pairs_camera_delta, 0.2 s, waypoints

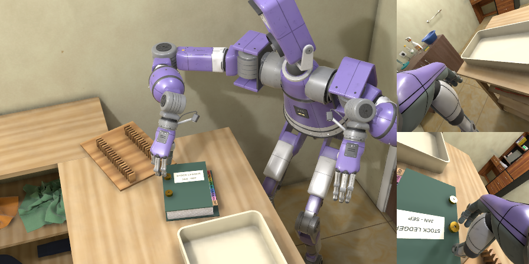R -110 118 1941, -1 76 65, -37 60 -71, 43, tips 15 18 124, 24 76 126, 7 76 125, -10 40 65. L 413 150 1675, 3 78 62, 33 -60 73, 96, tips 15 12 123, 21 -106 124, 4 -106 125, -13 -107 122. Base. Camera 1378, -4 -78 -62

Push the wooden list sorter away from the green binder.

R: position x=-15 y=-22 z=+34 rotation rx=+5.2 ry=+5.6 rz=+10.9 grip=+1 thumb thumb_x=+0 thumb_y=+0 thumb_z=+0 index index_x=+0 index_y=+0 index_z=+0 middle middle_x=+0 middle_y=+0 middle_z=+0 ring ring_x=+0 ring_y=+0 ring_z=-1 | L: position x=+0 y=+0 z=+0
